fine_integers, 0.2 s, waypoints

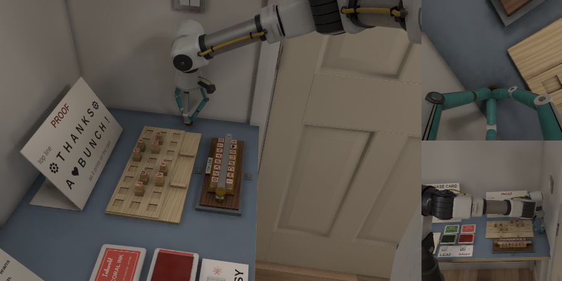R 622 -502 21, 7 -14 -99, 63 77 -7, 1, tips 0 -7 200, 4 3 200, -7 3 200. Base. Camera 138 265 691, 36 -68 -64, -86 -50 5
62239,-50202,2133,10136,28496,-1719,50,0,-710,19971,385,336,19953,-700,331,20000,0,0,0

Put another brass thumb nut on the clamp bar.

59976,-50275,1950,10196,28692,-1590,303,0,-681,19937,1185,36,20153,-579,370,19951,-10,1,-3
